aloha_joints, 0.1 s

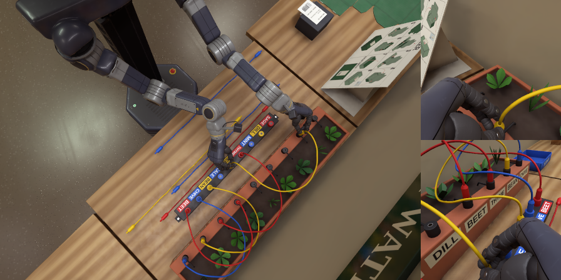R joints -27 48 10 68 -47 -80 99, 682 -105 939, 61 17 -78, 28 -96 1, 0, tips 15 40 123, 24 50 124, 6 59 127, -10 43 56, -22 41 51. L joints -7 67 -8 43 -25 -69 92, 787 173 991, 57 -24 -79, -40 -92 -1, 3, tips 18 -40 124, 27 -59 128, 6 -57 127, -10 -41 63, -21 -40 57. Torso joints 534. Base. Camera 690 -253 1932, -13 16 -98, 71 70 2
[-0.115, 1.176, -0.133, 0.747, -0.435, -1.209, 1.603, 0.03, 0.018, -0.040, 0.124, 0.027, -0.059, 0.128, 0.006, -0.057, 0.127, -0.010, -0.041, 0.063, -0.021, -0.040, 0.057, -0.480, 0.845, 0.173, 1.182, -0.821, -1.393, 1.720, 0.00, 0.015, 0.040, 0.123, 0.024, 0.050, 0.124, 0.006, 0.059, 0.127, -0.010, 0.043, 0.056, -0.022, 0.041, 0.051, 0.534, 0.000, 0.000, 0.000]

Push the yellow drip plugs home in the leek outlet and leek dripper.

[-0.115, 1.183, -0.125, 0.777, -0.420, -1.257, 1.570, 0.12, 0.015, -0.031, 0.124, 0.025, -0.063, 0.126, 0.006, -0.063, 0.125, -0.011, -0.041, 0.065, -0.021, -0.040, 0.059, -0.482, 0.867, 0.177, 1.200, -0.810, -1.445, 1.679, 0.00, 0.016, 0.035, 0.123, 0.024, 0.060, 0.125, 0.006, 0.060, 0.125, -0.009, 0.040, 0.062, -0.021, 0.039, 0.056, 0.533, 0.000, 0.000, 0.000]
